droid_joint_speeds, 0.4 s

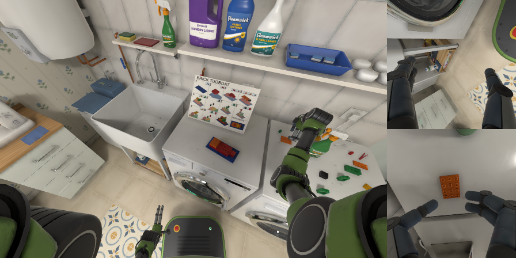R joints 38 35 76 9 -72 168, 601 -609 915, 0 0 -100, -90 43 0, 45, tips 0 -32 130, 12 31 131, -12 30 130. L joints -7 -34 74 -2 -33 8, 202 220 512, 72 0 -69, -69 0 -72, 126, tips 0 75 145, 12 -74 147, -12 -74 147. Torso joints 595. Base. Head 0 52. Camera 108 -1 1595, 62 0 -78, 0 -100 0

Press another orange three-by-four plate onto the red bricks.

[0.01, -0.03, -0.18, 0.05, 0.19, -0.08, 0.64, 0.000, 0.000, 0.000, 0.000, 0.000, 0.000, 0.000, 0.000, 0.000, 0.00, 0.00, 0.00, 0.00, 0.00, 0.00, 0.00, 0.000, 0.000, 0.000, 0.000, 0.000, 0.000, 0.000, 0.000, 0.000, 0.000, 0.000, 0.000, 0.000, 0.00, 0.00]
